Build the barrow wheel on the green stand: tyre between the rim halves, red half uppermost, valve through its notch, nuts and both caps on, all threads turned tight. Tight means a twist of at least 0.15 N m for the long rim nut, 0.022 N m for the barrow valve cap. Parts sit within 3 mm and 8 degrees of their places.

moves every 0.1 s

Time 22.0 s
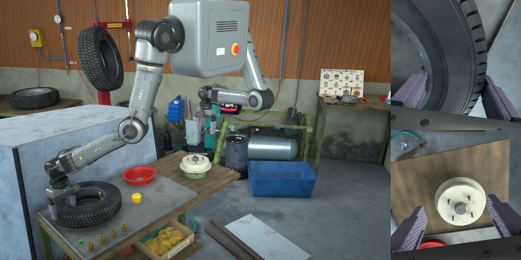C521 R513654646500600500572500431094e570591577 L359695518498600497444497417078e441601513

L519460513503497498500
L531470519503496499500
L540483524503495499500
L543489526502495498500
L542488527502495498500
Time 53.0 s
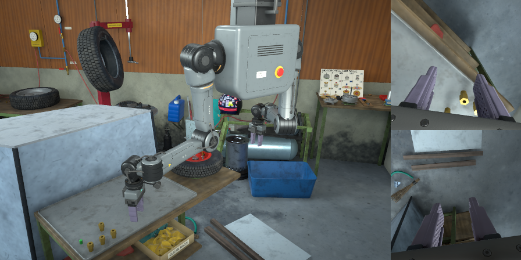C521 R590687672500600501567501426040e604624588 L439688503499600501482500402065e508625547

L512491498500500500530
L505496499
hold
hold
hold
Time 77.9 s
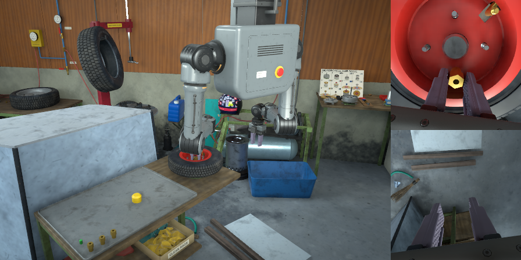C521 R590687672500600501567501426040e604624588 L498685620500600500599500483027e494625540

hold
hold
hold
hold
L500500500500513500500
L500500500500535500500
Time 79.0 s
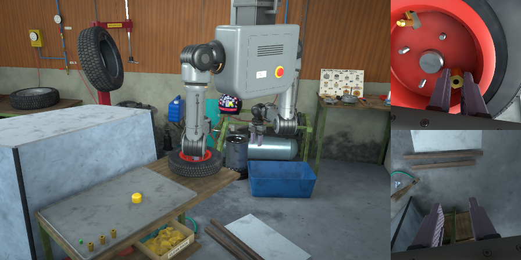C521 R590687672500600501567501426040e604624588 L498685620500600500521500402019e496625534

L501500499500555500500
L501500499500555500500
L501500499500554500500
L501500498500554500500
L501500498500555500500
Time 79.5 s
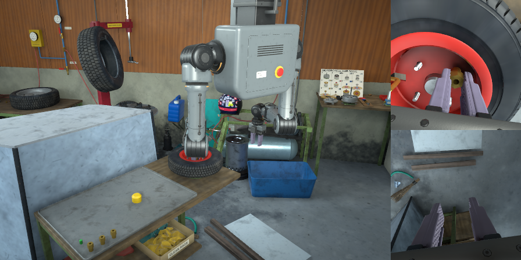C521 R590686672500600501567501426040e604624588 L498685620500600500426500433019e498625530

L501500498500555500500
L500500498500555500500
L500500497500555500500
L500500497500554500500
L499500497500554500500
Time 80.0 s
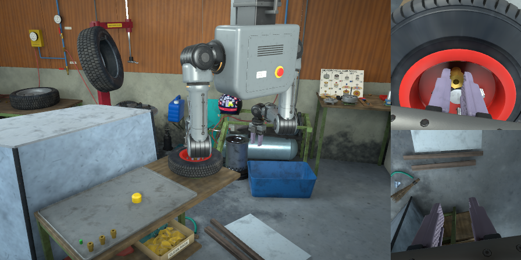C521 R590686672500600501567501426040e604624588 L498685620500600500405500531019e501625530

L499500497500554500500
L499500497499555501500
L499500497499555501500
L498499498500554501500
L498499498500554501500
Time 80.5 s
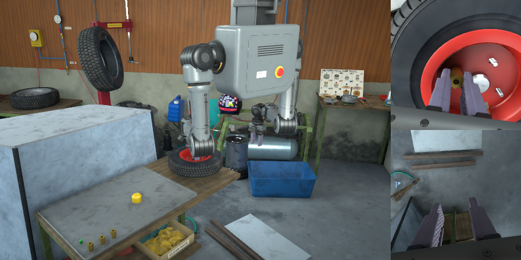C521 R590686672500600501567501426040e604624588 L498685620500600500469500595019e503625533

L498499498500554501500
L498499498500554501500
L498499499500555501500
L498499499500555501500
L498499499500554501500e501500508
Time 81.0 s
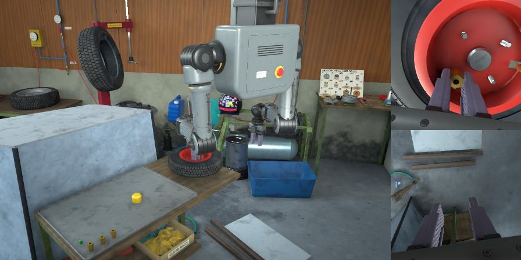C521 R590686672500600501567501426040e604624588 L498685620501600500574500567019e505625539

L498499499500554501500e499500502
L498499500500555501500e498500499
L499499500500554501500e499500500
L499499500501542500500
L499499500500521500500
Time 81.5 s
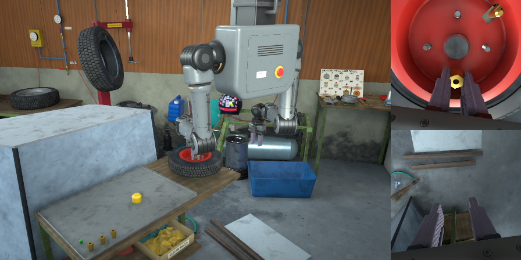C521 R590687672500600501567501426040e604624588 L498685620500600500599500485020e505625540

hold
hold
L500499500500508500500
L500499500500513500500e500500499
L500499500500510500500
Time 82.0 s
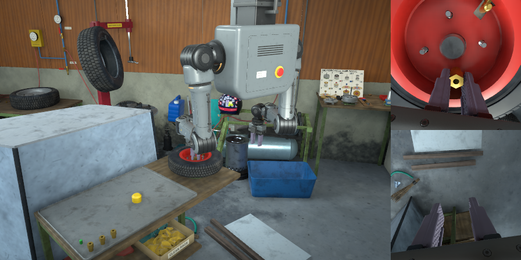C521 R590686672500600501567501426040e604624588 L498685620500600500596500473021e505625541

hold
hold
hold
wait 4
L500499501500507500500
L500499501500513500500e502500500
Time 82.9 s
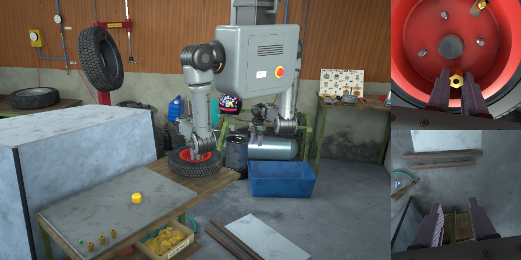C521 R590687672500600501567501426040e604624588 L498685620500600500594500466021e505625541

L500499501500510500500
L500499500
hold
hold
L500499500500508500500
L500499500500514500500
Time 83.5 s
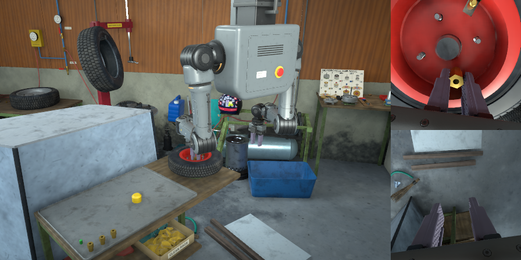C521 R590687672500600501567501426040e604624588 L498685620500600500590500457022e506625541

L500499500500510500500
hold
hold
L501499500500501500510
L501499500500501500506
hold
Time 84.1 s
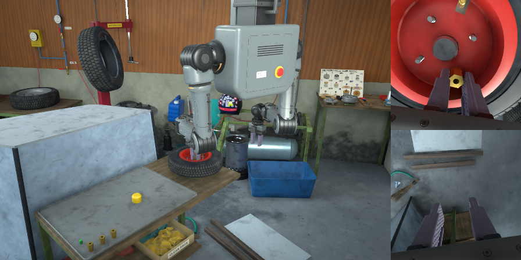C521 R590687672500600501567501426040e604624588 L498685620500600500586500449027e506625541

hold
L500498500
L498487500501498500500e519498499
L495477498501493500512e532496498
L484483491500480500500e523496495
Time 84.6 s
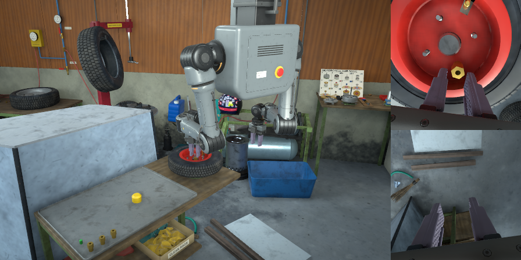C521 R590687672500600501567501426040e604624588 L496678619500600501590500457028e514624541

L472494486499466500500e506499491
L465499484499460500500
L465500483500459500500
L467500482500458500500
L466500481500459501500
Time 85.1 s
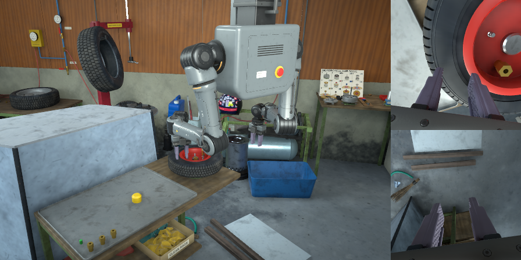C521 R590687672500600501567501426040e604624588 L478678610501600500595499532040e516624536

L466500480500459501500
L466500478500459500500
L468501477500459500500
L468503476500459501500
L467504474500459501500
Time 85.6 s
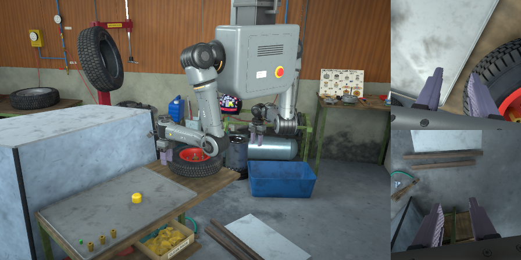C521 R590687672500600501567501426040e604624588 L459679597500600500543500590040e517623533

L468504472499459500500
L470505471500459500500
L470506469500460501500
L471507465499459501500
L472507464499459500500
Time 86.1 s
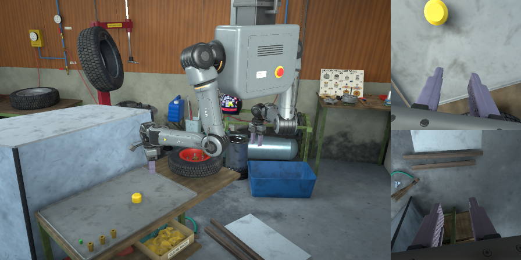C521 R590687672500600501567501426040e604624588 L442682580500600500465500594040e518623532

L473507463500460500500
L474506461500459501500
L476506457499459501500
L478507454499459500500
L479508452500459500500
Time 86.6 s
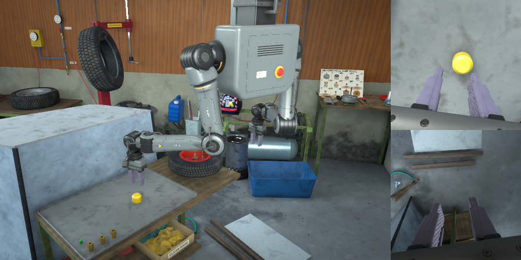C521 R590687672500600501567501426040e604624588 L428686556500600500408500540040e517624536

L482508450500460500500
L485508449499462500500
L487508447499463501500
L489507446499464501500
L492507447500467500500
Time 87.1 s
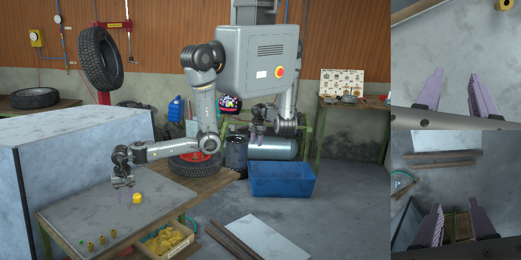C521 R590687672500600501567501426040e604624588 L421690527500600500405500469040e511625541

L494508446500470500500
L497508446499472500500
L500508446499476500500
L501507448499480500500
L501505459499486500500
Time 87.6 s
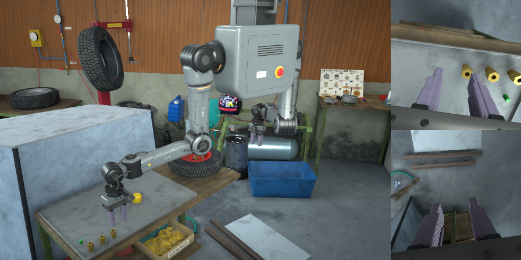C521 R590687672500600501567501426040e604624588 L420695498500600500429500429040e500625540

L501503472500491500500
L501502486500496500500
L500501496
hold
hold
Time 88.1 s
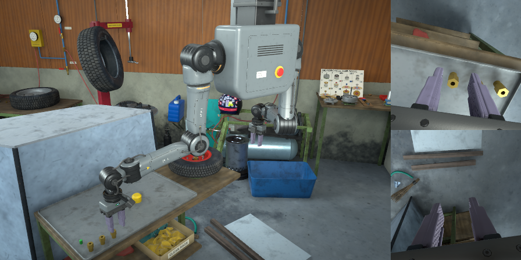C521 R590687672500600501567501426040e604624588 L420695493500600500433500426040e497625539

hold
hold
hold
L500501500
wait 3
L493505506500501500500
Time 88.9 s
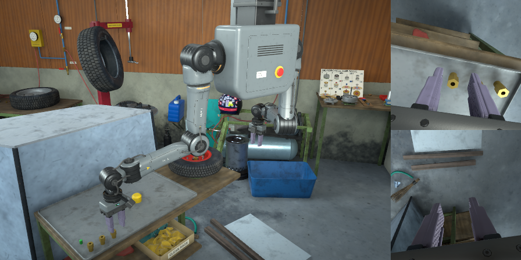C521 R590687672500600501567501426040e604624588 L420696493500600500433500426040e497625539

L486511512500503500500
L486514513500503500500
L490515509500502500500
L496516504e492500502
L499514501e494500503
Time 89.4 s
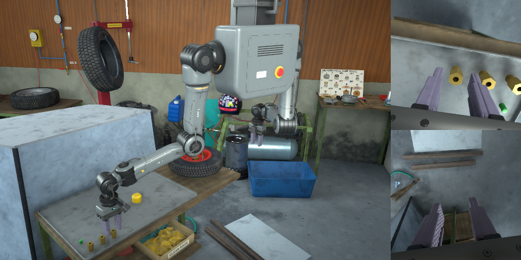C521 R590687672500600501567501426040e604624588 L414704498500600500430500428040e492625538

L499508501e497500502
hold
hold
L501500500500500500460
hold
hold
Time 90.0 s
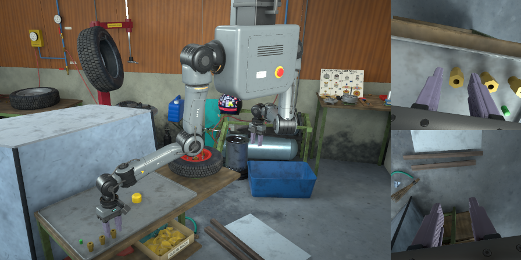C521 R590687672500600501567501426040e604624588 L414705498500600500430500429040e491625538

hold
hold
hold
hold
hold
L500486500
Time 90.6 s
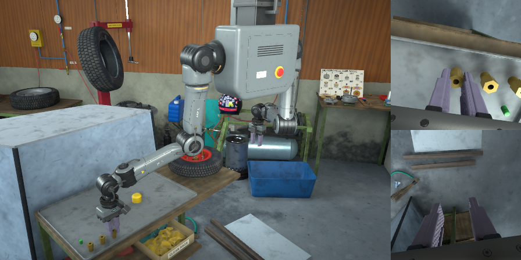C521 R590687672500600501567501426040e604624588 L415705498500600500430500429019e491625538

L500474503500499500500
L501473518500493500500
L503478535500485500500
L505484547500481500500
L507489550500479500500
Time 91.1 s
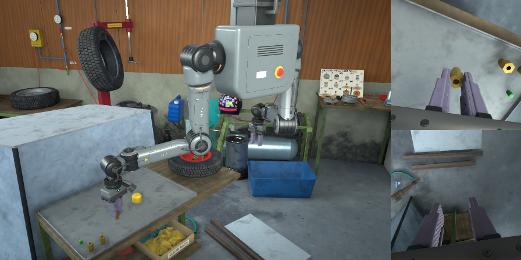C521 R590687672500600501567501426040e604624588 L416692514499600499449499414019e500626541

L508490550501478500500
L509490550501478499500
L510490551500478499500
L512491551500478500500
L514491550501478500500
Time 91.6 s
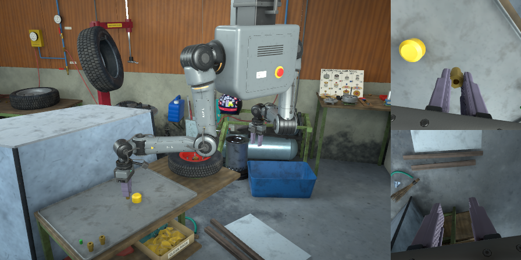C521 R590687672500600501567501426040e604624588 L422687542500600499489499401019e509625537

L515490550501478500500
L516490549501478500500
L518490548501478500500
L519490548500478499500
L521490547500478499500
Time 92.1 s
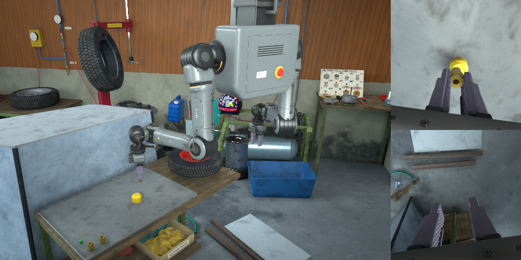C521 R590687672500600501567501426040e604624588 L433682569500600499531499405019e504624526

L522490546501478500500
L525490546501478500500
L526490545500478500500
L526489544500478499500
L527489544501478499500e474498512
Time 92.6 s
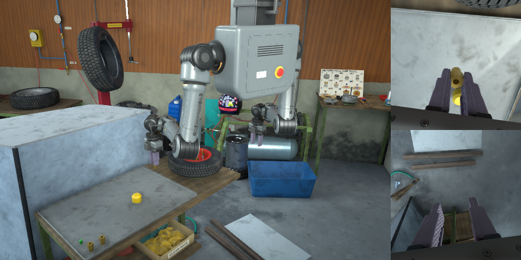C521 R590687672500600501567501426040e604624588 L448676594500600499568500426019e488623523

L529490543501478500500e483499516
L532492542500478500500e484500519
L533494540500478500500e484500524
L534495540501477500500
L535497539501477500500e498501530
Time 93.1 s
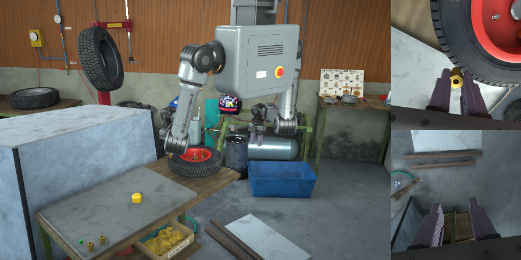C521 R590686672500600501567501426040e604624588 L466673616499600500592501461019e478623534

L537499538500477499500e503501532
L539500537500477499500
L539499535501477500500
L540499533501478500500e513499531
L538500530500480500500e517499529
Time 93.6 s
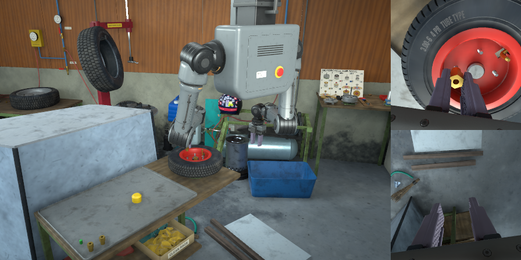C521 R590687672500600501567501426040e604624588 L488673635500600500600500503019e482623553

L534502525500482500500e516498527
L522506516500488500500
L510510508500494500500
L503507502
L501502500
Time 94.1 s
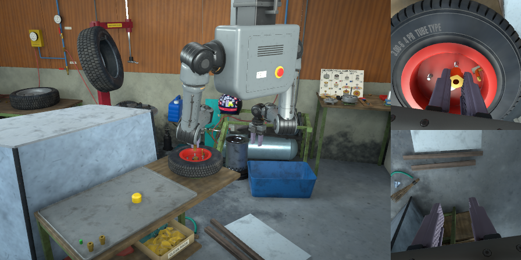C521 R590687672500600501567501426040e604624588 L497676641500600500598500519019e490622561

hold
hold
L500507500
L500513500
L501513500
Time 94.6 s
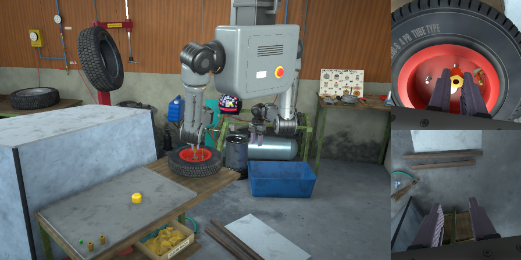C521 R590687672500600501567501426040e604624588 L497680641500600499598500518019e494623561

L500512500501500500500
L499511500
L500510500
L500507500
L500503500500504500500
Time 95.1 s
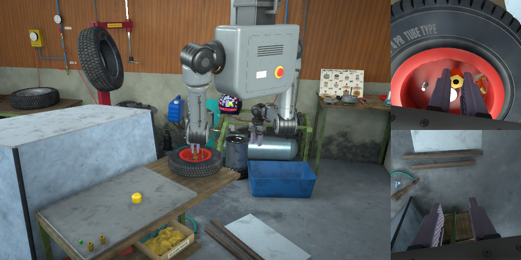C521 R590686672500600501567501426040e604624588 L497684641500600500598500518019e501623560

L500503499500523500500
L500503499500543500500
L500503499500552500500
L500503499500554501500
L500503499500555501500
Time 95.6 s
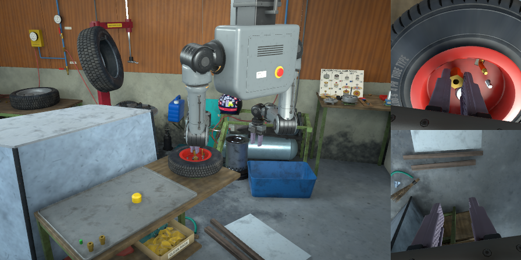C521 R590687672500600501567501426040e604624588 L497684641500600500579500438019e500624555

L501503499500555500500
L501502499500555500500
L501502499500555501500
L501502499500555501500
L501502499500555500500
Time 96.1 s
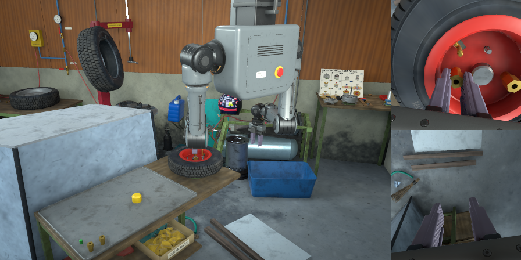C521 R590687672500600501567501426040e604624588 L497684641500600500487500401019e499625552

L501502499500555500500
L501502498500555500500
L501502498500555500500
L501502498500555501500
L501502498500555501500
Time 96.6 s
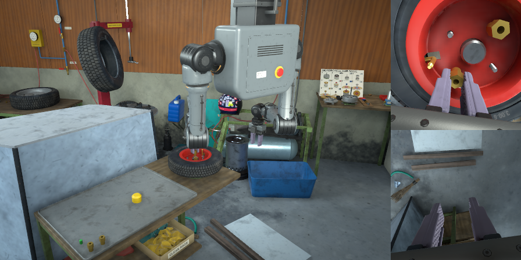C521 R590686672500600501567501426040e604624588 L497684642500600500408500461019e499625551

L500502498500555500500
L500502498500555500500
L500502497500555501500
L500502498500555501500
L500502498500554501500
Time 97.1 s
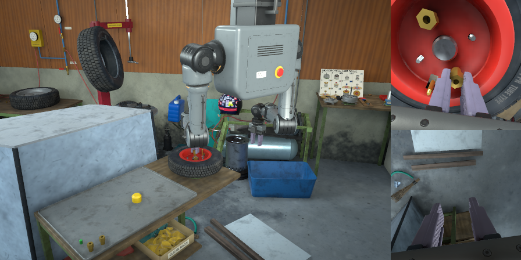C521 R590686672500600501567501426040e604624588 L497684642500600500420500559019e499624554

L499502498500555501500
L499502498500555501500e493497514
L499502498500555501500
L499502498500555501500
L499502498500555501500e492497506
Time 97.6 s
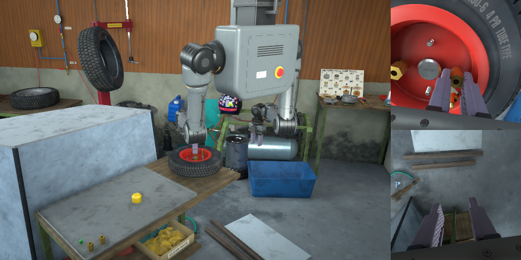C521 R590686672500600501567501426040e604624588 L497684641501600500510500599019e497623561

L499502498500555501500e495499500
L499502499500555501500e496500500
L499502499500555501500e496500499
L499502499500554500500e496500498
L499502499500554500500e497500498
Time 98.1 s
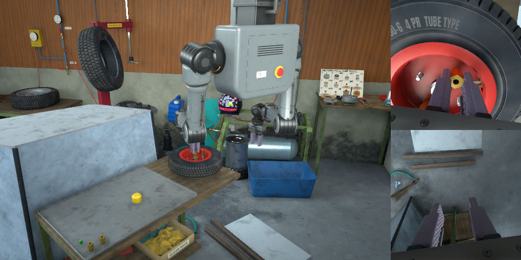C521 R590687672500600501567501426040e604624588 L497684641500600500591500542019e497622562

L499501499501555501500e497501499
L500501499501551500500e496501500
L500501499500532500500
L500501499500512500500
hold
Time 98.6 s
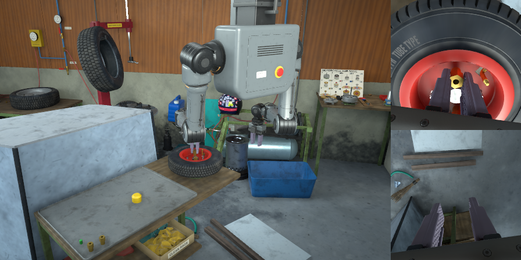C521 R590686672500600501567501426040e604624588 L497684641500600500599500484019e496622562

hold
L500501499500500500510
L500501499500500500507
hold
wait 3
L499499501
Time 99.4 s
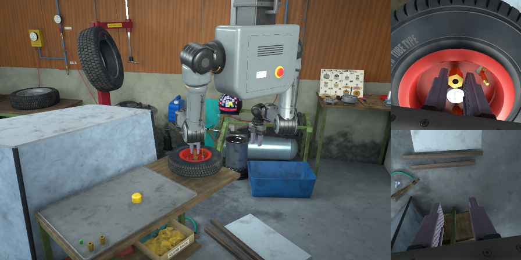C521 R590687672500600501567501426040e604624588 L497685641500600500599500484026e496622562

L500492501e512501497
L500487501500496500500e520502495
L501491500500477500500
L499497500500456500500
L499499500500447500500
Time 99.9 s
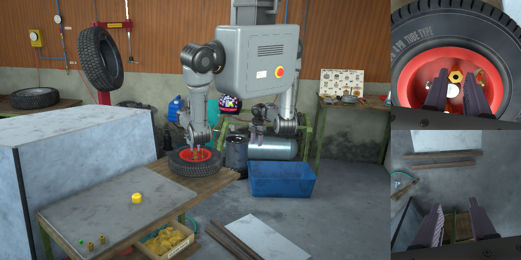C521 R590687672500600501567501426040e604624588 L497681641500600500598500518026e502623559

L500500499500446500500
L501500500500446501500
L500500500500446501500
L500500500500446500500
L500500500500445500500
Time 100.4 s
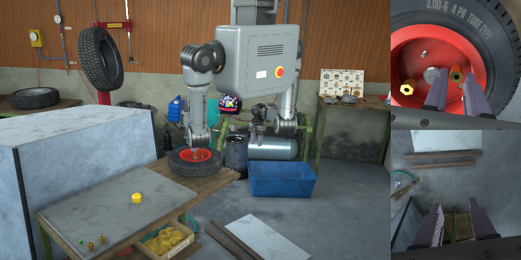C521 R590687672500600501567501426040e604624588 L497681641500600500533500594026e501624553

L500500500500446500500
L500500500500446500500
L500500500500446500500
L500500500500446500500
L500500500500446500500
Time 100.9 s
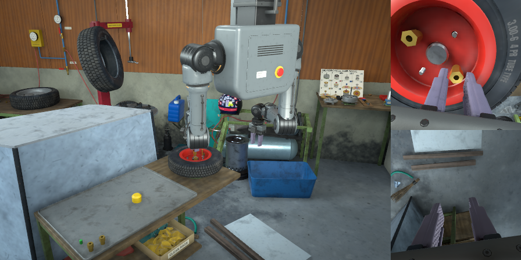C521 R590687672500600501567501426040e604624588 L497681641500600500435500576026e500625551

L500500500500446500500
L500500500500445500500
L500500500500445500500
L500500500500446500500
L499500500500446500500
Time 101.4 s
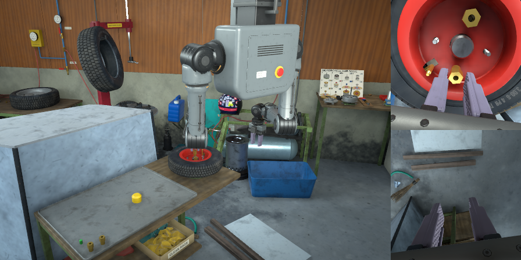C521 R590687672500600501567501426040e604624588 L497681641500600500402500481026e498625551

L499500500499446500500
L500500500499446500500
L501500501500446500500
L500500500500446500500
L500500500500446500500
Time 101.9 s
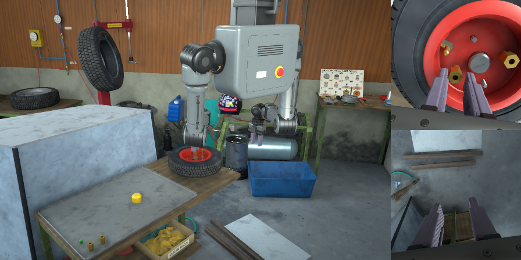C521 R590687672500600501567501426040e604624588 L497681641500600500467500406026e497624555

L500500500500446500500
L500500500500446500500
L500500500500446500500
L500500500499446500500e499498509
L500500500499446500500e499499502
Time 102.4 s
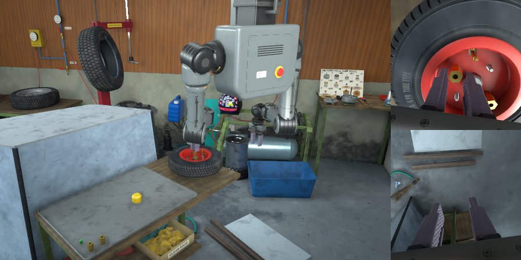C521 R590686672500600501567501426040e604624588 L497681641500600500565500424026e497623561

L499500500500446500500e499501499
L500501500500449500500e501501500
L500507500500468500500
L500513500
L501510500
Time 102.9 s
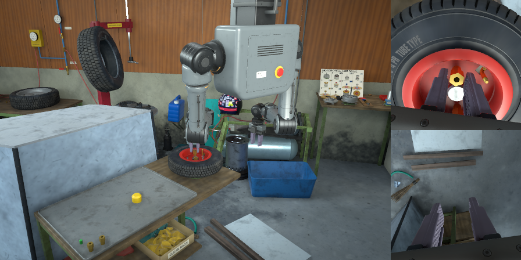C521 R590686672500600501567501426040e604624588 L497684641500600500599500484026e501623561

L500503500
hold
L500500500500500500484
hold
hold
